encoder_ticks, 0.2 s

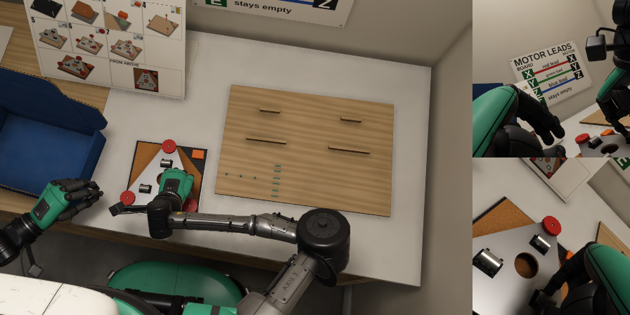R joints 68 38 -104 123 21 -81 95, 364 -52 53, 0 -4 -100, 100 4 0, 2, tips 16 36 124, 16 60 125, 6 45 63, -10 43 56, -22 42 51. L joints -43 56 -6 132 22 13 23, 316 120 134, 47 -61 -64, -62 29 -73, 6, tips 15 -36 124, 24 -57 126, 6 -57 125, -10 -40 66, -21 -39 60. Torso joints 365. Base. Camera 124 -239 1146, 30 4 -95, 12 -99 0
2824,2486,862,3453,2286,1126,3133,2,16,36,124,16,60,125,6,45,63,-10,43,56,-22,42,51,1559,2685,1975,3554,2303,2197,2311,6,15,-36,124,24,-57,126,6,-57,125,-10,-40,66,-21,-39,60,365,0,0,2048

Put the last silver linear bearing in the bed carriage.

2823,2482,863,3451,2286,1123,3134,0,17,46,121,17,49,122,6,45,63,-11,43,55,-22,41,51,1559,2685,1975,3554,2303,2198,2311,6,15,-36,124,24,-57,126,6,-57,125,-9,-40,66,-21,-39,60,365,0,0,2048
